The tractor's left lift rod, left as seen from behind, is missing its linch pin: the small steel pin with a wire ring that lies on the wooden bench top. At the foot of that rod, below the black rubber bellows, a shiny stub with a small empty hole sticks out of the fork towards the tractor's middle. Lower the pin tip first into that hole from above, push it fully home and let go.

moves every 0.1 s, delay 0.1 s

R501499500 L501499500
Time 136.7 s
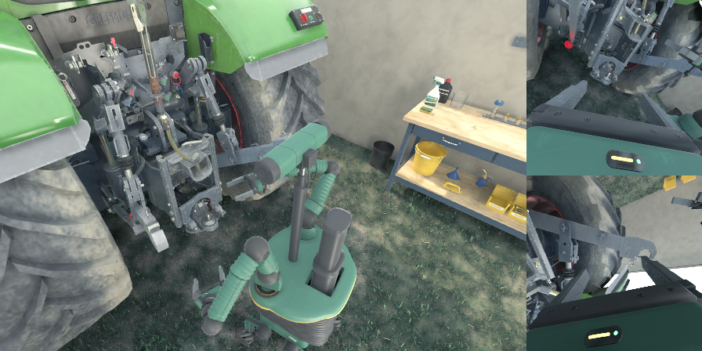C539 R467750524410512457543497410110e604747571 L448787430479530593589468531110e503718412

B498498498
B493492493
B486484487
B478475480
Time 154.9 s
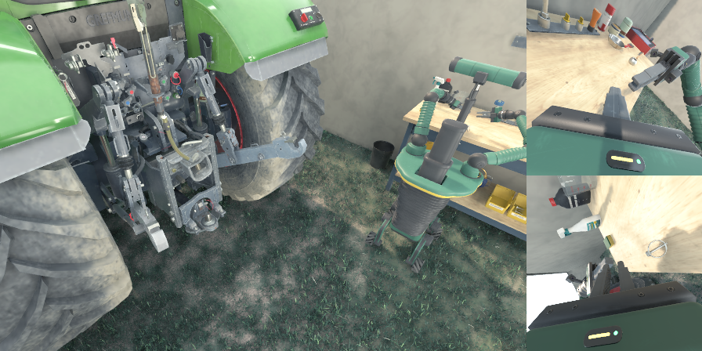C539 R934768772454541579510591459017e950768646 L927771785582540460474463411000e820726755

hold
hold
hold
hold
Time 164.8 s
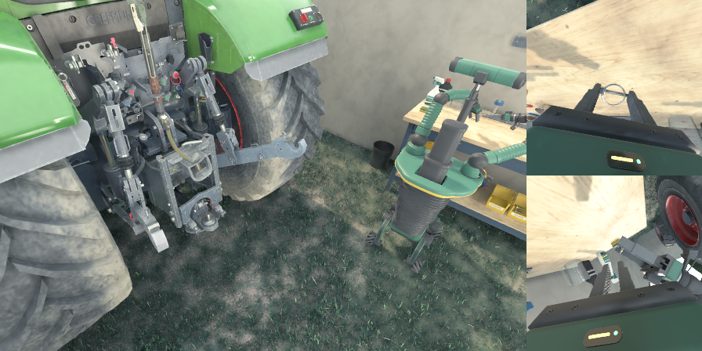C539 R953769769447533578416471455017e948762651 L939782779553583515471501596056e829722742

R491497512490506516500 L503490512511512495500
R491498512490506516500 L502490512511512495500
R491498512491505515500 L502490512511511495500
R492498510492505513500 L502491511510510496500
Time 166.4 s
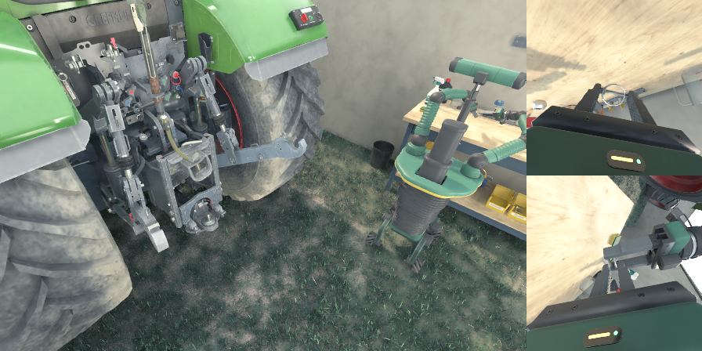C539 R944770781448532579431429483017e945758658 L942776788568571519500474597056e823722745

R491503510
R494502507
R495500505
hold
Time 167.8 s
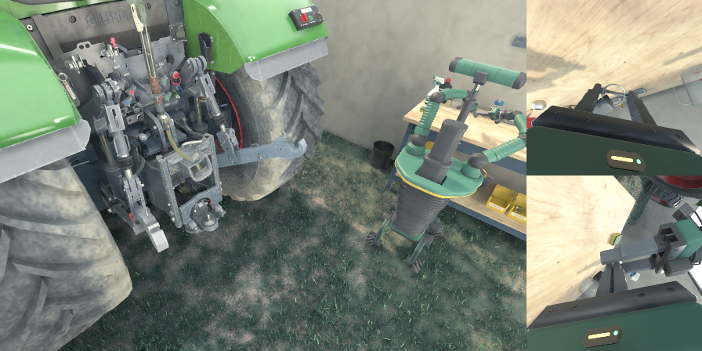C539 R941771786449532580431430484003e945757660 L942776788568571519500474596056e823722745

hold
hold
R498498499 L499499500
L498498500500500500503
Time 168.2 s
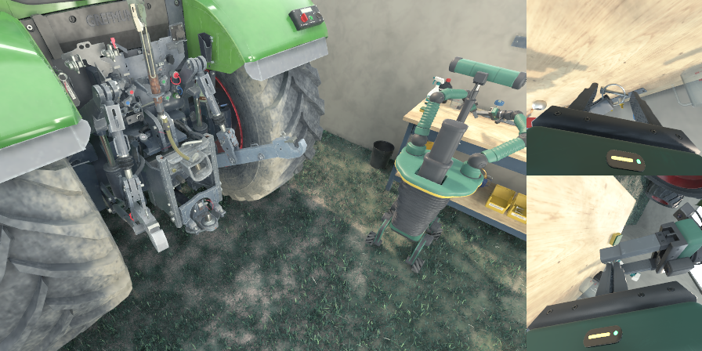C539 R941771786449533580431429485003e945757660 L942776788568571519500474596068e823722745

L495494499
L491490497500500500505
L484484495
L480480494
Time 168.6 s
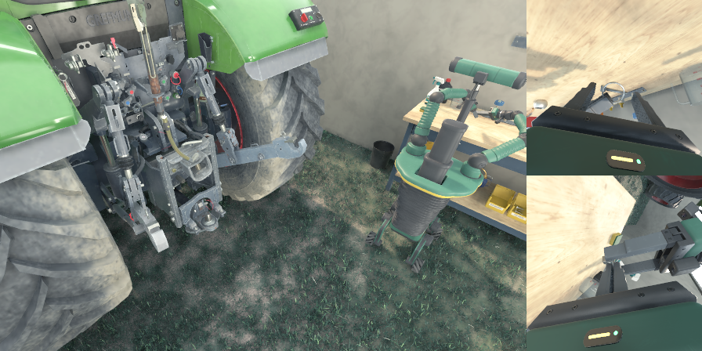C539 R941771786449533580431429485003e945757660 L939773787568571519500474596076e821720742

L482481495
L487487497
L493493499
L497497500500500500503
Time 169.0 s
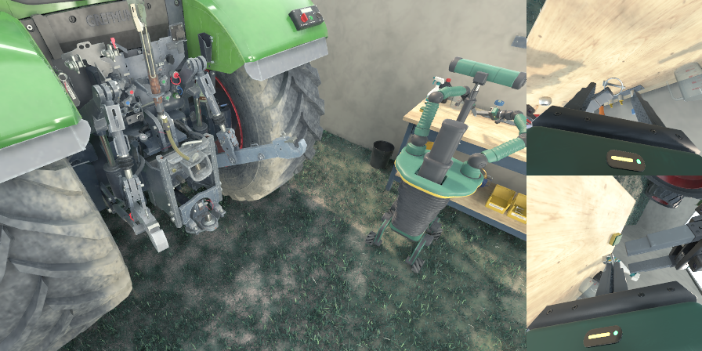C539 R941771785449533580431429485003e945757660 L934767786568571519500474596076e817718738

hold
hold
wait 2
R499498499500500498500 L495499500499499499500
R499498498501499495500 L490499501497497499500
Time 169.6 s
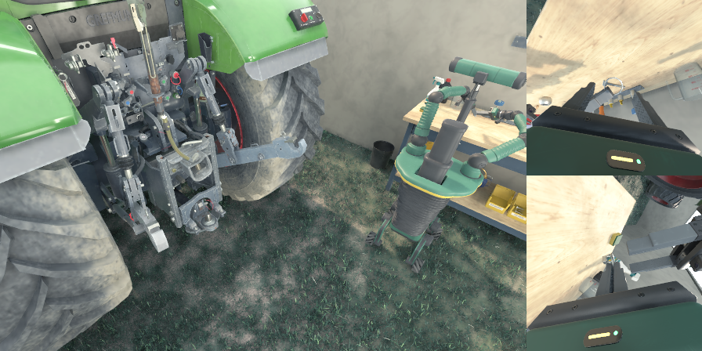C539 R941771786449533580431429485003e945757660 L934767786568571519500473596079e817718738

R499497497502499491500 L482500501494495498497
R499496496502500488500 L475501502492493497500
R500494495503500485500 L468501503490491496500
R501494494504499482500 L463501504488489496496
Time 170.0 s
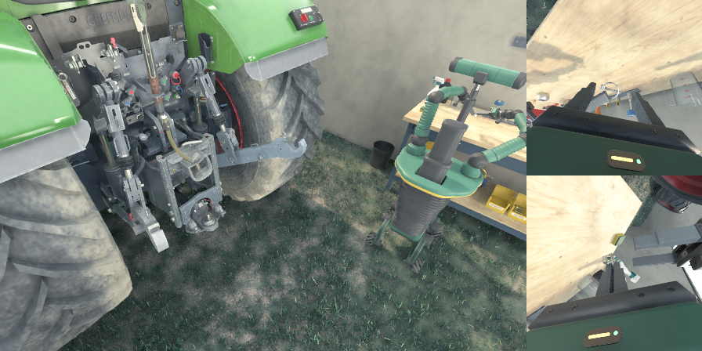C539 R941771785453537580423438483003e943754658 L927768787568570519493481598076e813716733

R501494493503499481500e495489491 L461502504487489496500
R501494493503499481500e495489491 L461503504487489496500
R501494494503498481500 L462503504486488497500
R501495494502498481500 L463503504486488496496
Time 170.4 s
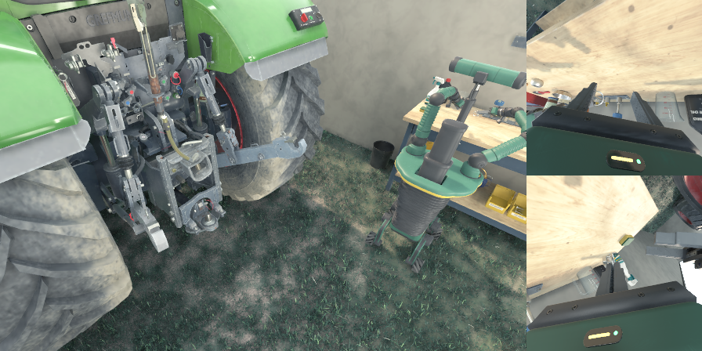C539 R942769782464545582409465479003e940748653 L910769789570569517474502597072e810714718

R501495494501498481500 L464502504486489496500
R501494493501497481500 L464502504487489496500
R501494493501497481500 L464502504487488497500
R501494493501497481500 L465503503486488497496e495500493
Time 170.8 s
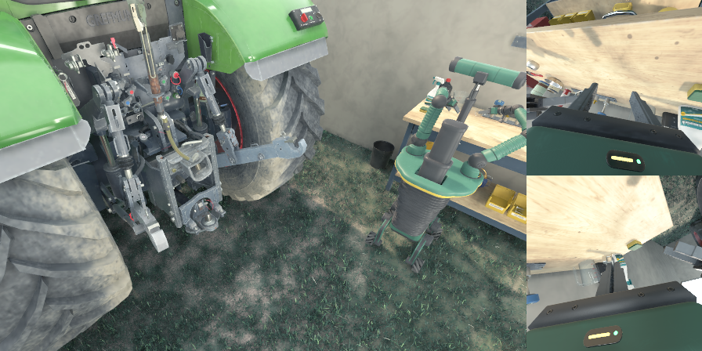C539 R943767779474552581404492475003e936742650 L895771791571568516459522589068e810714710

R501494493500496481500 L466503503486489496500e492500498
R501494493499496482500 L467503503486489496500e492500500
R501494494499496482500 L467502504486489497500e494500500
R501494494498496481500 L468502503486489497495e494499501
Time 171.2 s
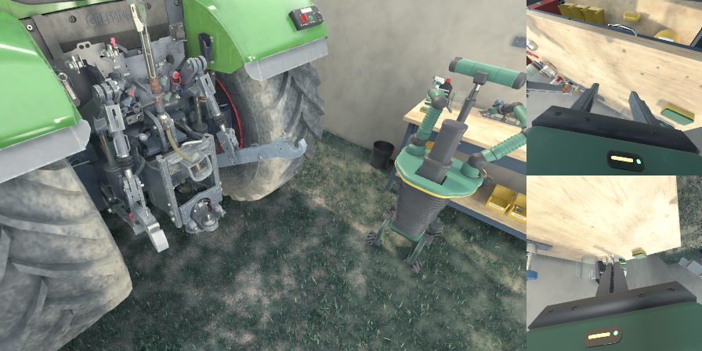C539 R944766777483557580406515470003e932738648 L883772792573567515448539576064e807714709

R502494493498496481500 L469502503487489497500
R501494492498495482500 L469502503487489497500
R501494492497495482500 L470502503486489497500
R501494493496495482500 L471502503486489497496
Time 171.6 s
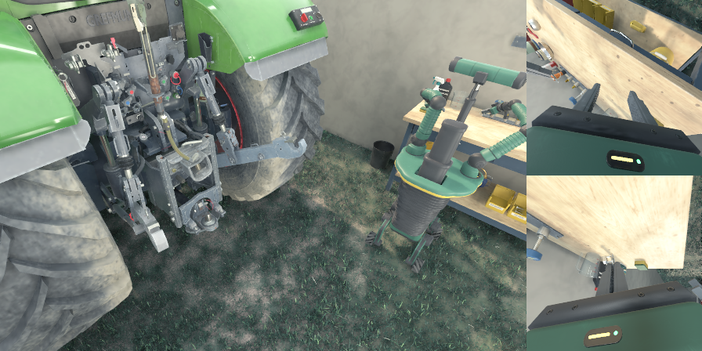C539 R945763774496563578417541463003e926732646 L868773794574566513439557555059e806714709

R501494493496495482500 L471502504486489497500
R501494493496495482500e490493499 L471502503486489497500
R502494492495494482500 L472502503486489497500
R502494492495494483500 L474501502486490497496
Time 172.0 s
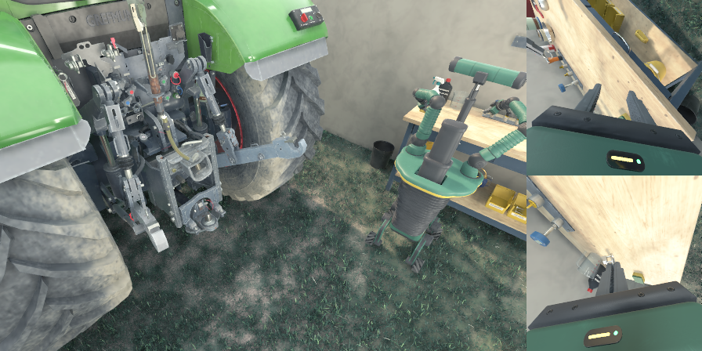C539 R946761771507567574433558454003e921728646 L857775795575565512435569531055e805714711

R502494492494494483500 L475501502486490497500
R501494493494494483500 L475502502486489497500
R501493492493494483500 L475501503486489498500
R501493492493494483500 L476501502486489498496
